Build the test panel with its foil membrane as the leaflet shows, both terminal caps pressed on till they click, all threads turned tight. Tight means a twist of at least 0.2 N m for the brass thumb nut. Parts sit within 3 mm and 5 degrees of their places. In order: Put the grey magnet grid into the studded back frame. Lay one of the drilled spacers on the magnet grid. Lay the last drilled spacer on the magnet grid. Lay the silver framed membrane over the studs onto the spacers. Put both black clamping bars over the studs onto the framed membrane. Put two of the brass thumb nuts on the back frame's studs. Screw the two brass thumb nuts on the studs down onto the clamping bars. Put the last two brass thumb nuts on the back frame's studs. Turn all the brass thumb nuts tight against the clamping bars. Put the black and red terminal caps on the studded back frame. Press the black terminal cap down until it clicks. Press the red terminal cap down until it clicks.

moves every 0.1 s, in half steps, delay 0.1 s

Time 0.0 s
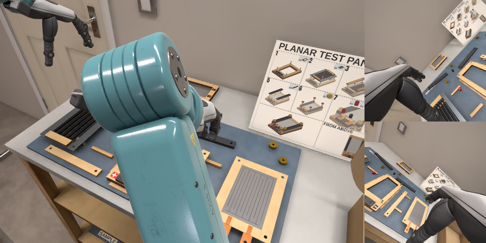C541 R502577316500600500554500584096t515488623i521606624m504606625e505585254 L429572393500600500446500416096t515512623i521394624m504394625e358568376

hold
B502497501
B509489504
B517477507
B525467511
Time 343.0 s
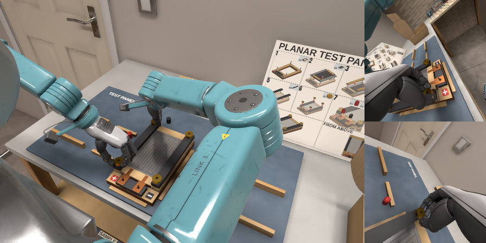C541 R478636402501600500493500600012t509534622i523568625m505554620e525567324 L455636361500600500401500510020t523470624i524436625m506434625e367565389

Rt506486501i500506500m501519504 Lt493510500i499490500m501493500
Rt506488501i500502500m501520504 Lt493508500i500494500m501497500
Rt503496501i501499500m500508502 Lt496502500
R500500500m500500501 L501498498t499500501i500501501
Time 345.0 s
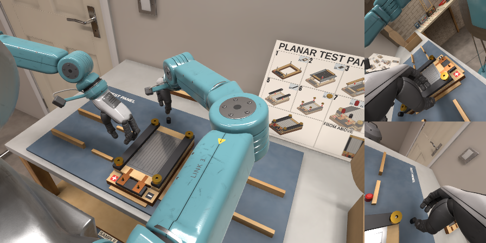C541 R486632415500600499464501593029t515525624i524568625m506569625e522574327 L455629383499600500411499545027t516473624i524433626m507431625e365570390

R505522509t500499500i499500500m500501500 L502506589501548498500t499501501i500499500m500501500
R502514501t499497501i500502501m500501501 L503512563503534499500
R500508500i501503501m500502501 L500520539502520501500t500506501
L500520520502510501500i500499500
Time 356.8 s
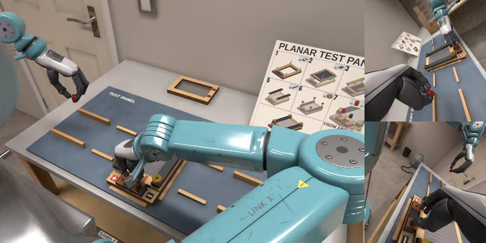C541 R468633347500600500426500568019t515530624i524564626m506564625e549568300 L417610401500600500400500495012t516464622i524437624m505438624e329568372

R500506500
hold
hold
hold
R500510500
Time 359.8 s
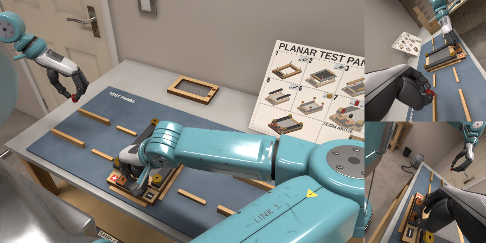C541 R471635344500600500426500568023t515528624i524566626m506566625e552569296 L417610401500600500400500495012t516464622i524437624m505438624e329568372

hold
hold
hold
Rt500505500i500494500m500495500
hold
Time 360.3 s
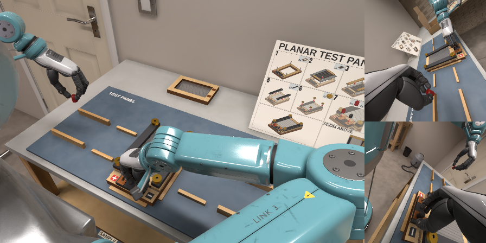C541 R471637344500600500426500568023t515528624i524566626m506566625e552570297 L417610401500600500400500495012t516464622i524437624m505438624e329568372

Rt500505500i500494500m500495500
Rt500504500i500494500m500495500
Rt500504500i500494500m500495500
Rt500499500i500493500m500495500
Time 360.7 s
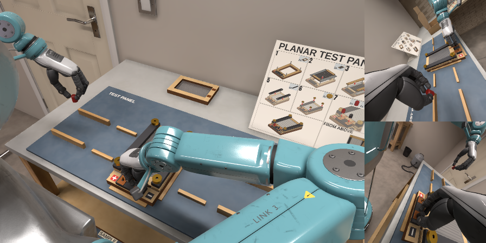C541 R471637344500600500426500568011t515533625i524558626m506559625e552570297 L417610401500600500400500495012t516464622i524437624m505438624e329568372

R500502500t501503499i499497499m500499499
Rt501508498i499497498m500498498
Rt501513496i498496497m500497497
hold
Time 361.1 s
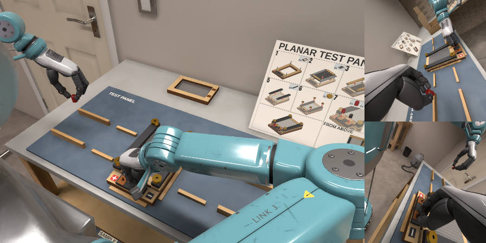C541 R471637344500600500426500568009t515534624i524557626m506558625e552571297 L417610401500600500400500495012t516464622i524437624m505438624e329568372

Ri499494498m500495499
Ri499493498m500495499
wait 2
R500498500
R500496500
R500494500
R500492500
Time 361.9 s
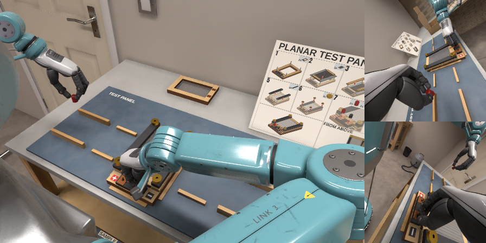C541 R471637344500600500426500568008t515534624i524557626m506558625e552570296 L417610401500600500400500495012t516464622i524437624m505438624e329568372

hold
hold
hold
R500500500
R500504500
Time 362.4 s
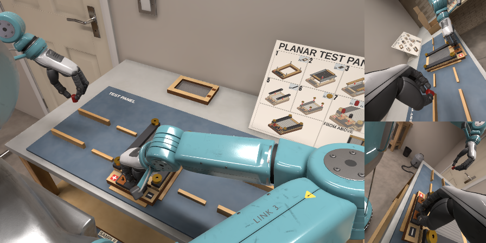C541 R471637344500600500426500568008t515534624i524557626m506558626e552570296 L417610401500600500400500495012t516464622i524437624m505438624e329568372

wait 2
Rt501508498i499495498m500496498
Rt500503499i500498499m500499499
Rt500499500i500501500m500501500
Rt500499500i500502500m500501500
Rt500498500i499502500m500502500
Rt500498500i500502500m500503500
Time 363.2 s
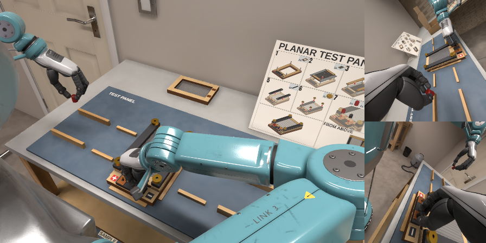C541 R471637344500600500426500568012t515532624i525559626m507559625e552571296 L417610401500600500400500495012t516464622i524437624m505438624e329568372

Rt500495500i500507500m500507500
Rt500494500i500508500m500507500
Rt500496500
hold
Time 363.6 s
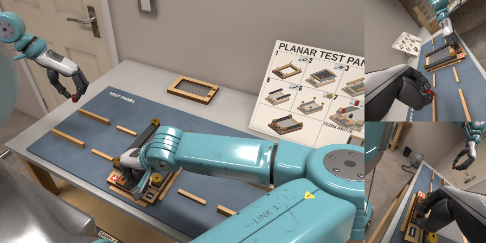C541 R471637344500600500426500568025t515527624i524566626m507567625e552571296 L417610401500600500400500495012t516464622i524437624m505438624e329568372

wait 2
L501500498
R500488500 L511504485500502500500
R500474500 L525508468500506500500
R504454500e500462489 L548516442500508500500e519490517
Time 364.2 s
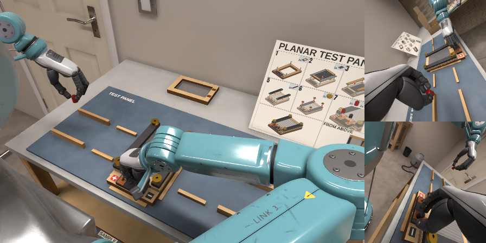C541 R471636344500600500426500568026t515526624i524567626m507567625e552569296 L419611399500600500400500496012t516464622i524437624m505438624e330568373

R515442496500504500500e507458475 L566522420500512500500e534486522
R540444489500514500500e519464447 L577524405498514499500e547482532
R569454483499524502500e528480418 L580526400498514499500e559480539
R598468478500532500500 L582526399501514498500
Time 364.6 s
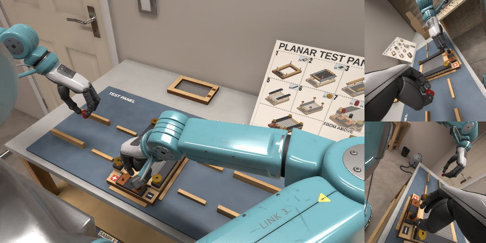C541 R476625342500600500431500572026t515526624i524567626m507567625e555562286 L432615382500600500400500505012t516464622i524437624m505438624e339564379

R613478474500538500500 L582526399501514498500
R613484474500540500500 L580526400498516499500
R603486476500536500500 L578528403498514499500
R574490482498524499500 L565530417498512499500e603494524
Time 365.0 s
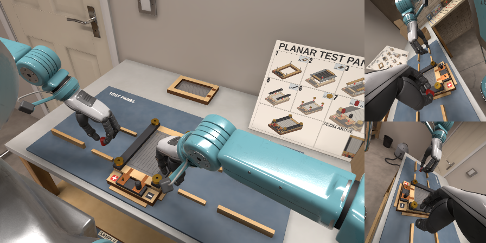C541 R499620337499600500453499588026t515526624i524567626m507567625e560566260 L449621361499600500401499515012t516464622i524437624m505438624e361562388

R544492489498514499500 L551532435499510497500
R519496497 L530536463
R506500501501504498500 L514538484500502500500
R500502500 L503532497
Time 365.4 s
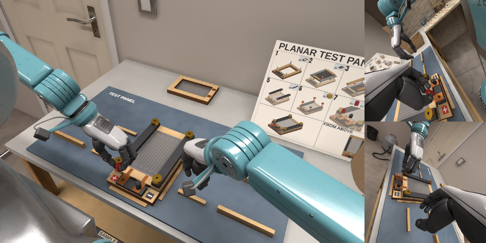C541 R507619335499600500461500592026t515526624i524567626m507567625e560567255 L458627350500600500402500521012t516464622i524437624m505438624e372563390

L500524500
L499514502
hold
hold
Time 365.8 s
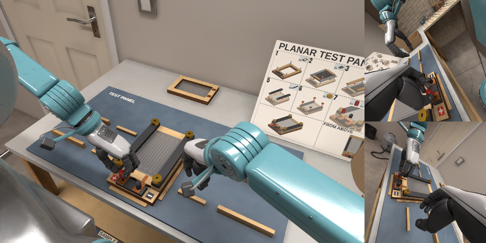C541 R507619335500600500462500592026t515526624i524567626m507567625e560567255 L459632350500600500402500521012t516464622i524437624m505438624e374567390

hold
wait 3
L499502502
L499504502
L499508502
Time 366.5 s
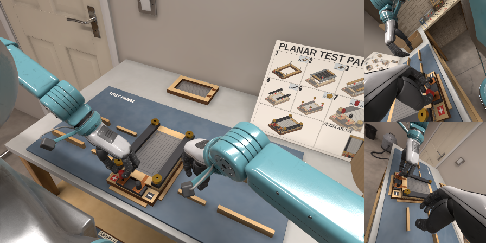C541 R507619335500600500462500592026t515526624i524567626m507567625e560567255 L459633350500600500402500521012t516464622i524437624m505438624e374567390

L499510502
L500510500
L500508500
hold
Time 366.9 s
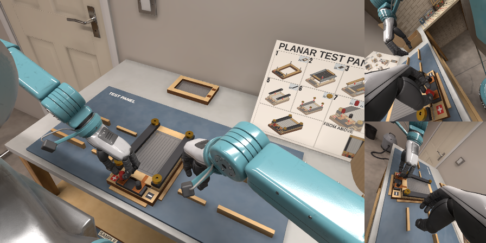C541 R507619335500600500462500592026t515526624i524567626m507567625e560567255 L459635350500600500402500521012t516464622i524437624m505438624e374568391

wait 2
L500502500
L500504500
L500506500
L500506500
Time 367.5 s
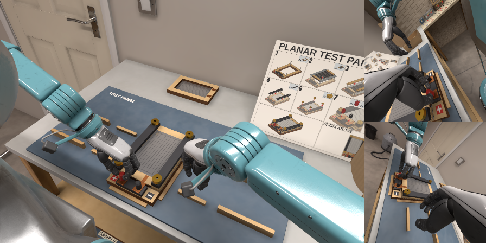C541 R507619335500600500462500592026t515526624i524567626m507567625e560567255 L459635350500600500402500521012t516464622i524437624m505438624e374569391

hold
Lt500502500
hold
Lt500501500
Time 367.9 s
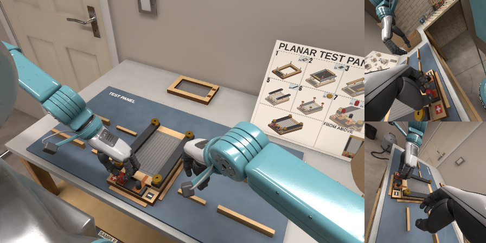C541 R507619335500600500462500592026t515526624i524567626m507567625e560567255 L459636350500600500402500521012t516465622i524437624m505438624e374569391

hold
hold
Lt500502500i500498500m500498500
Lt500505501i500496500m500495500
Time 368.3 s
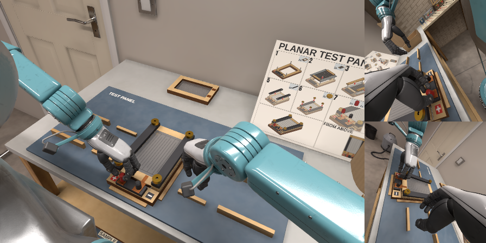C541 R507619335500600500462500592026t515526624i524567626m507567625e560567255 L459636350500600500402500521014t516466622i524437624m505437624e374569391

Lt500507502i500495501m501495501
Lt499507502i500496501m501496501
Li500497501
L500498500t500503501m500498501
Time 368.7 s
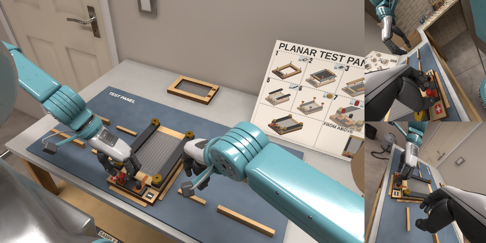C541 R507619335500600500462500592026t515526624i524567626m507567625e560567255 L459636350500600500402500521027t515474624i524432625m506432625e374569391

L500496500
L500490500t500501500
L500484500
L507482499
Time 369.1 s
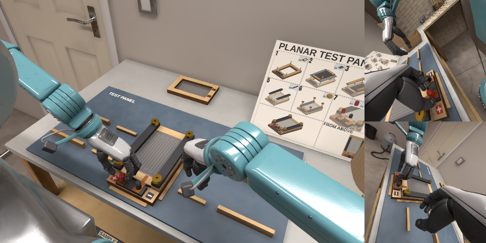C541 R507619335500600500462500592026t515526624i524567626m507567625e560567255 L459634350500600500402500521030t515475624i524431625m506431626e374568391

L515486496
L514492498
hold
L500500500
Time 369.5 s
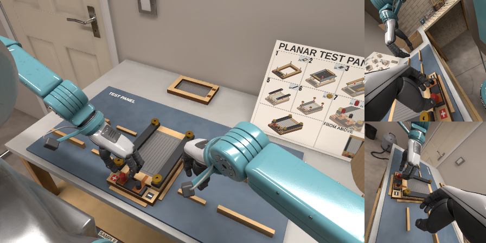C541 R507619335500600500462500592026t515526624i524567626m507567625e560567255 L461632350500600500402500521030t515476624i524431625m506431626e376567391

hold
hold
L512500497t500495500i500505500m500505500
L522500495
L519502497t500499500i500501500m500501500e520496500
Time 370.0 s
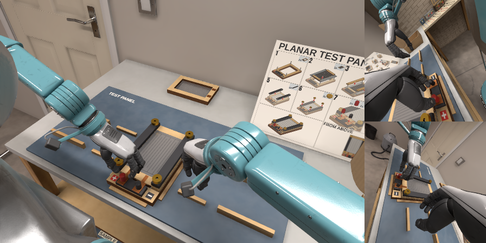C541 R507619335500600500462500592026t515526624i524567626m507567625e560567255 L463632349500600500402500521023t515472624i524435625m506434626e379567391

L507504499t500495499i500502499m500503499e509496500
L500504500t500499500i500501500m500502500
L498506499t500498500m500502500
L500506500t500495499i500503500m500503499
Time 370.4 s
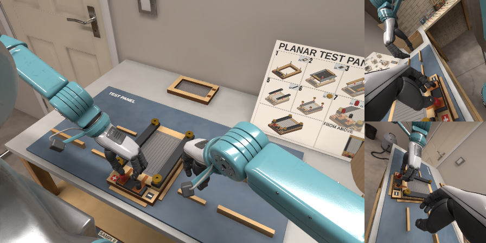C541 R507619335500600500462500592026t515526624i524567626m507567625e560567255 L464633349500600500402500521019t515470624i524436625m506436625e380567391

L500506500t500500501i500501500m501500500
Lt500501500m500499500
L500506500i500499500
hold
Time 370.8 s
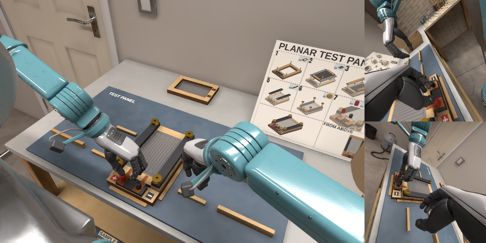C541 R507619335500600500462500592026t515526624i524567626m507567625e560567255 L464633349500600500402500521018t515469624i524437625m506436625e380567391

Lt499502500
L499506502t499502501
L499508502
L499512502
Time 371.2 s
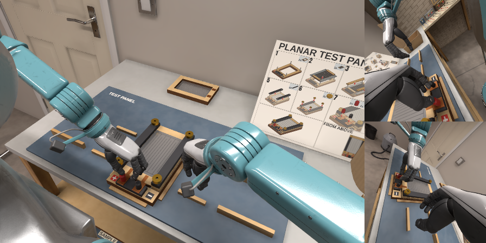C541 R507619335500600500462500592026t515526624i524567626m507567625e560567255 L464633349500600500402500521019t515470624i524437625m506436625e380567391

L499518502
L499524502
L499528502
L498532504
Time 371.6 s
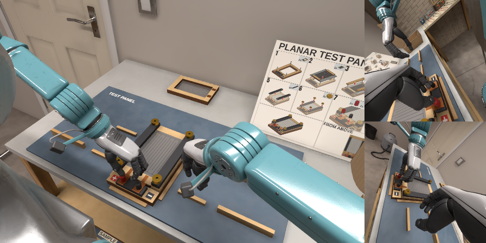C541 R507619335500600500462500592026t515526624i524567626m507567625e560567255 L464633349500600500402500521019t516470624i524437625m506436625e380567391

L498534504
hold
L498528504
L498520505
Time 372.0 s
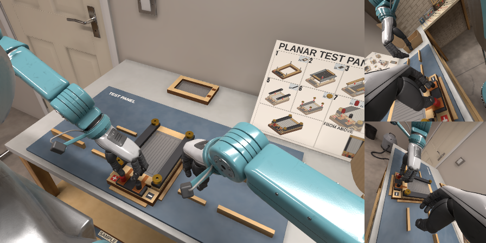C541 R507619335500600500462500592026t515526624i524567626m507567625e560567255 L464633349499600500402499521019t515470624i524437625m506436625e381567391

L498512504
R501500503 L498508504
L498504504t498502501
hold
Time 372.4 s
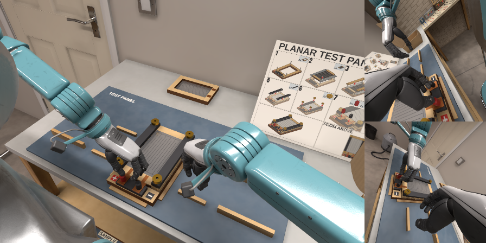C541 R507619335500600500462500592026t515526624i524567626m507567625e560567255 L464633349499600500402499521018t515469624i524437625m506436625e380567391

Lt498503501
Lt498503501
hold
Lt498506501i500497500m500498500
L497500501
L497494503t498507500
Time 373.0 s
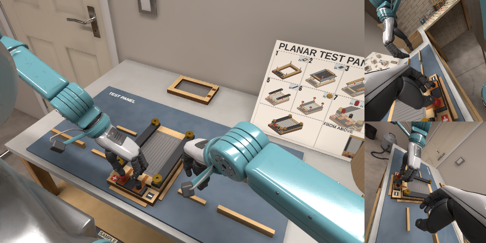C541 R507619335500600500462500592026t515526624i524567626m507567625e560567255 L464633349500600500402500521020t515470625i524435625m506435625e380567391

L488490503m500499500
L481492503t501499499
L479502504
L483510503
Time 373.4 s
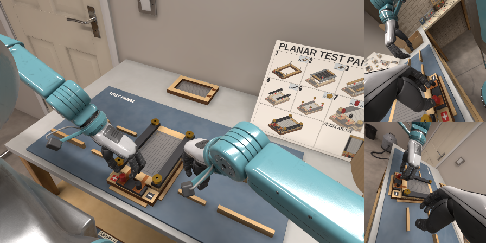C541 R507619335500600500462500592026t515526624i524567626m507567625e560567255 L461632349500600500402500521026t514475625i524434625m506434625e376567391

L490518502t501498500
L496522500
L500522500
L500518500e504508502
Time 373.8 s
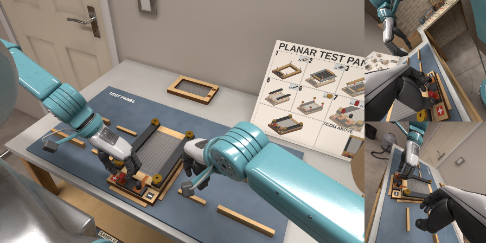C541 R507619335500600500462500592026t515526624i524567626m507567625e560567255 L459635350500600500402500521024t515473624i524434625m506434625e375570391

L500512500e502502501
hold
hold
hold
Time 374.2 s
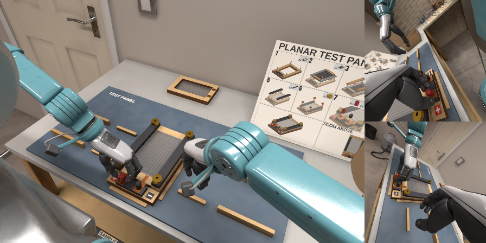C541 R507619335500600500462500592026t515526624i524567626m507567625e560567255 L459637350500600500402500521024t515472624i524434625m506434625e375570391

hold
Lt500495500i500504500m500505500
hold
Lt500495500i500504500m500505500
Lt500495500i500504500m500505500
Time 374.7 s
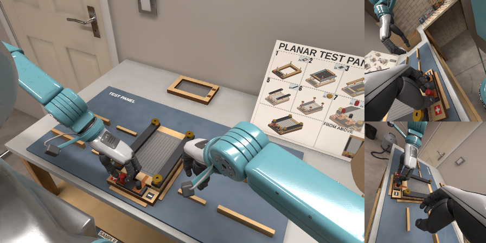C541 R507619335500600500462500592026t515526624i524567626m507567625e560567255 L459637350500600500402500521016t515468625i524437625m506438625e375570391

Lt500495500i500504500m500505500
Lt500499500i500504500m500505500
Lt500501500m500500499
Lt500494498i500501499m500502498
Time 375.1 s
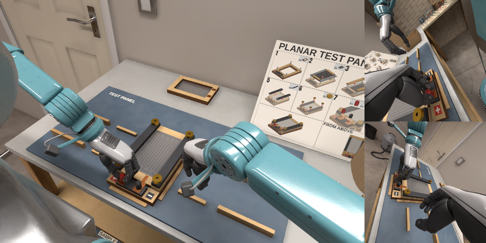C541 R507619335500600500462500592026t515526624i524567626m507567625e560567255 L460637350500600500402500521011t515467625i524441626m506441625e375570391

Lt501489497i499502499m500503498
Lt501489497i499503499m500504499
Lt501492498
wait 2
L500498500
L500496500
L501494498t501491497
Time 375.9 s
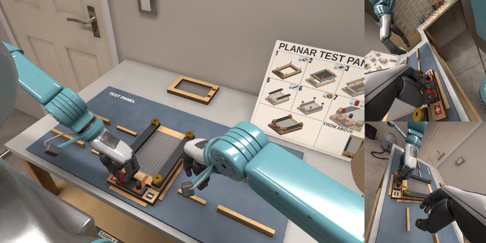C541 R507619335500600500462500592026t515526624i524567626m507567625e560567255 L459637350500600500402500521009t515465625i524440625m506442625e375570391

L501494498
L500494500t501490497i499504499m500505498
L500494500i499505498
Lt501490497
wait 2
L501500498
L501504498
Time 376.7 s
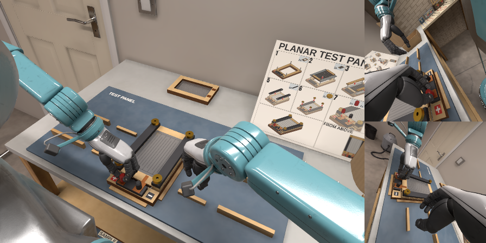C541 R507619335500600500462500592026t515526624i524567626m507567625e560567255 L459637350500600500402500521009t515464624i524440625m507442626e375570391

L500504500
L500502500
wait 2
Lt500495499i500502500m500503499
Lt500501500i500501500m500501500
Li500499500m500499500
Lt500501500i500498500m500498500
